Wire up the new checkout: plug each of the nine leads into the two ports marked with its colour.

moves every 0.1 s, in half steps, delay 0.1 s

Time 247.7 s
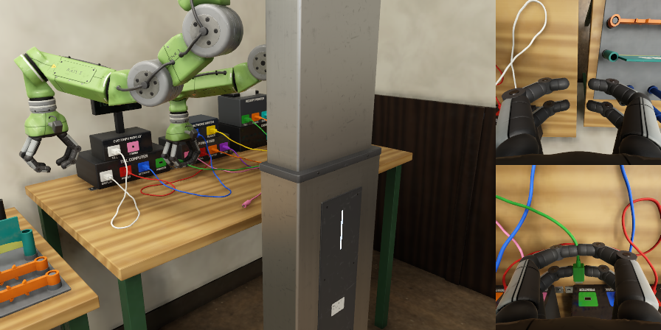C518 R443611582501600500425501434000t517495629i518504628m482514629r482486629e514526556 L375586506500600500425500434024t519520631i518480631m482480630r482520631e450530486

R460514522
R483506516
hold
hold
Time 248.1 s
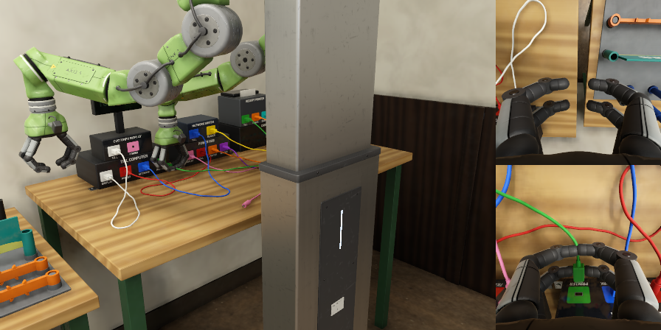C518 R435615586501600500425500434000t517495629i518504628m482514629r482486629e502524560 L375586507500600501425501434024t519520631i518480631m482480630r482520631e450530486

R504496499500500502500
hold
hold
hold
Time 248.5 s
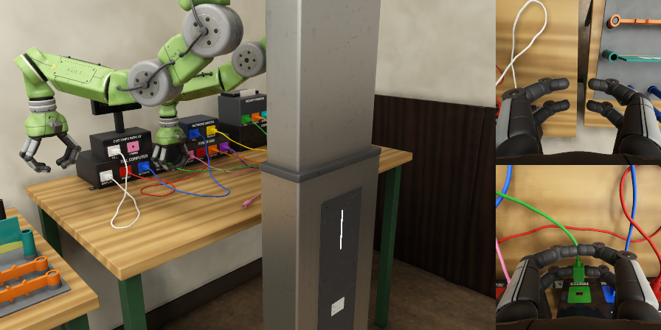C518 R435614586500600500425500434000t517495629i518504628m482514629r482486629e503525560 L376586506500600501425501434024t519520631i518480631m482480630r482520631e450530486

hold
R504500501
hold
hold
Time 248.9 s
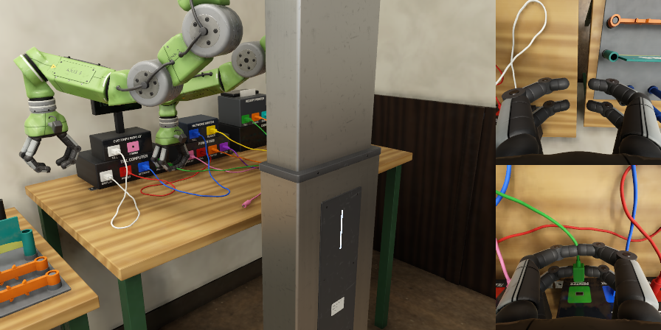C518 R435614586500600500425500434000t517495629i518504628m482514629r482486629e503525560 L375586506500600501425501434024t519520631i518480631m482480630r482520631e450530486

hold
R493500507
R485500517
R484498520
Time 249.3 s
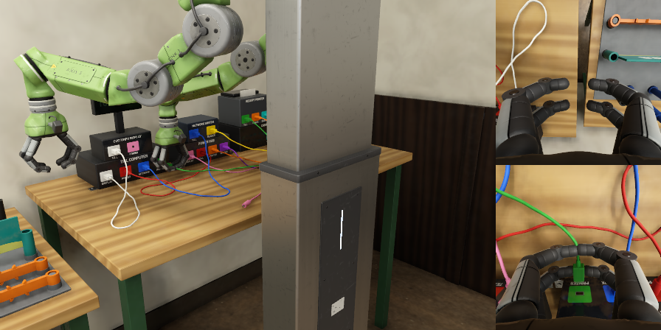C518 R434615587500600500425500434000t517495629i518504628m482514629r482486629e502524561 L376586506500600501425501434024t519520631i518480631m482480630r482520631e450530486

R489498516
R493498514
R496498509
R497496507
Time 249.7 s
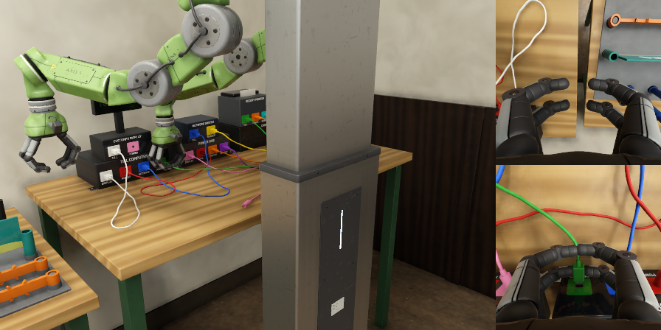C518 R431615591500600500425500434000t517495629i518504628m482514629r482486629e497522563 L375586506500600501425501434024t519520631i518480631m482480630r482520631e450530486

R499498504
R497496505
R495496507
R494496509
